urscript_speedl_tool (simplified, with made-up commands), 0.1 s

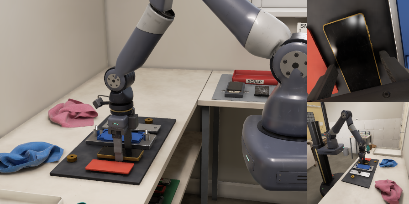R -100 526 1128, 0 100 0, 25 0 97, 75. Base. Camera 557, -1 32 95, 100 2 0

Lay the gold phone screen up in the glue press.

speedl(in_tool([0.005, 0.000, 0.000, 0.00, 0.00, 0.00]), a=5)
rq_move(139)
set_base([0.000, 0.000, 0.00])
